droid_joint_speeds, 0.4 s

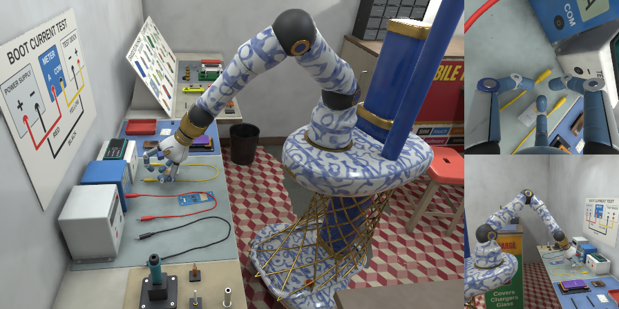R joints -20 49 -39 112 118 20 -34, 617 -122 29, 54 -17 -82, 11 -96 27, 26, tips 0 -21 132, 18 11 133, -18 11 132. Torso joints 520. Base. Camera 742 639 622, -37 -74 -56, -91 42 5

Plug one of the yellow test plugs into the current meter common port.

[0.05, 0.15, 0.05, -0.14, 0.03, -0.01, 0.05, 0.91, 0.000, 0.020, -0.001, -0.014, -0.010, -0.001, 0.013, -0.007, -0.001, 0.000, 0.000, 0.000, 0.000]
